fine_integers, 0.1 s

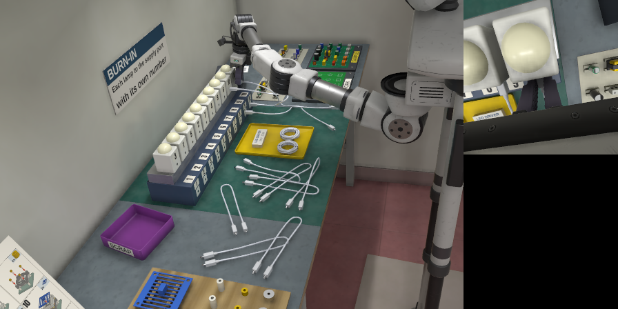R 850 -359 135, 20 1 -98, 3 -100 0, 11. Base. Camera 209 1192 926, 35 -75 -56, -93 -34 -13
84994,-35860,13516,-31224,-406,-3104,1079,0,0,0

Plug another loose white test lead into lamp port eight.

85009,-35851,13534,-31217,-405,-3120,2579,-17,2,-1
